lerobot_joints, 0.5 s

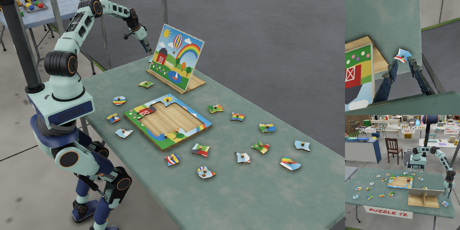R joints -41 65 -16 55 1 42 37, 687 369 89, 39 -1 -92, 1 100 -1, 34. Torso joints 329. Base. Camera -321 -1324 1019, 46 66 -59, 81 -59 -3
{"j1.pos": -41.5, "j2.pos": 65.4, "j3.pos": -16.1, "j4.pos": 54.7, "j5.pos": 0.7, "j6.pos": 42.2, "j7.pos": 37.4, "grip.pos": 25, "t1.pos": 329.3, "forward.pos": 0.0, "left.pos": 0.0, "turn_left.pos": 0.0}

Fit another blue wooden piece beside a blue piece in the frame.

{"j1.pos": -41.2, "j2.pos": 65.7, "j3.pos": -16.0, "j4.pos": 54.4, "j5.pos": 0.7, "j6.pos": 41.3, "j7.pos": 37.1, "grip.pos": 25, "t1.pos": 329.3, "forward.pos": 0.0, "left.pos": -0.1, "turn_left.pos": 0.0}
